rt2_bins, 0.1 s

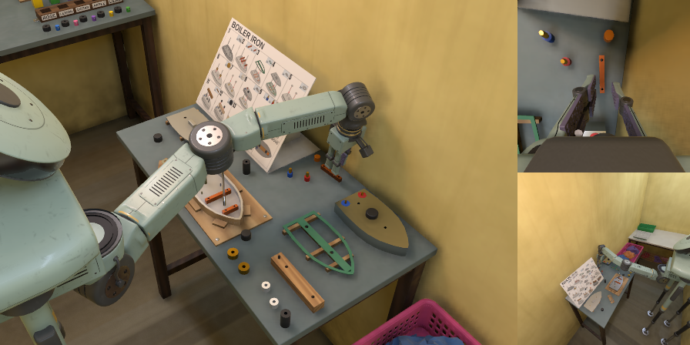R 924 83 60, 7 22 -97, 99 7 9, 26. Base. Camera 122 -726 1023, 41 62 -67, 83 -55 0

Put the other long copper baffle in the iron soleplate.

0 128 128 121 128 128 128 199 128 128 128
